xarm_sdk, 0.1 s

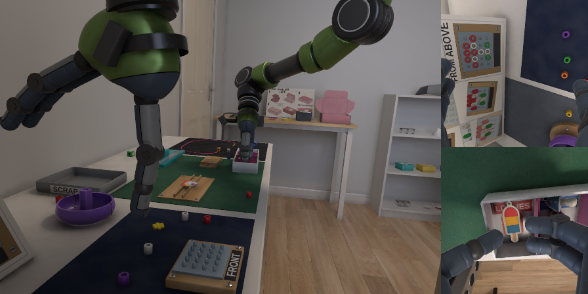R 369 -350 30, -1 -1 -100, 9 -100 1, 21, tips 0 -19 130, 12 19 131, -12 19 131. L 451 265 162, 50 0 -87, -87 0 -50, 126, tips 0 75 145, 12 -74 147, -12 -74 147. Base. Camera 257 520 233, 21 -96 -19, -97 -22 4
right.set_servo_cartesian([368.7, -349.5, 30.3, 179.6, 0.4, 4.9])
right.set_gripper_position(141)
right.move_thumb(0.0, -19.5, 130.1)
right.move_index(11.5, 18.6, 131.0)
right.move_middle(-11.5, 18.5, 131.2)
left.set_servo_cartesian([450.9, 265.2, 161.6, -150.1, 0.1, -90.1])
left.set_gripper_position(850)
left.move_thumb(0.0, 75.2, 145.4)
left.move_index(11.5, -74.1, 146.5)
left.move_middle(-11.5, -74.1, 146.5)
base.move(0.0, 0.0, 0.0)

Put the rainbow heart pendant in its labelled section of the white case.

right.set_servo_cartesian([378.6, -329.3, 38.7, 179.6, 0.4, 4.9])
right.set_gripper_position(144)
right.move_thumb(0.0, -19.9, 130.0)
right.move_index(11.5, 18.7, 130.9)
right.move_middle(-11.5, 18.7, 131.1)
left.set_servo_cartesian([450.8, 265.2, 161.6, -150.2, 0.0, -90.1])
base.move(0.1, -0.1, 0.0)
